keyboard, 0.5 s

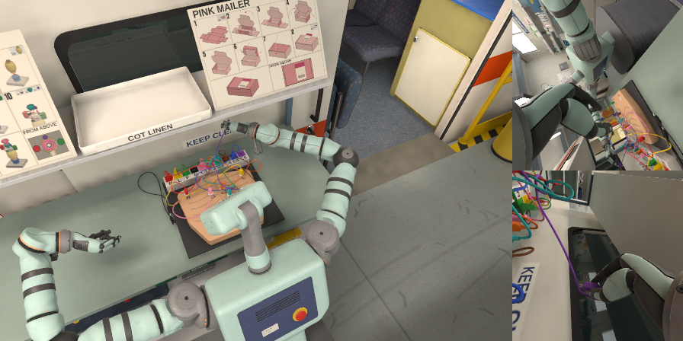R -138 904 1002, -60 41 69, -74 -60 -28, 0, tips 8 31 104, 14 50 106, 6 38 53. L -451 898 506, 41 51 75, -88 0 48, 16, tips 13 -19 104, 13 -60 106, 5 -36 62. Base. Camera 1096, -1 76 65, 100 2 0

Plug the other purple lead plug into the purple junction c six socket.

R> d6 f4 w13 k13 e25 j6 L> x1
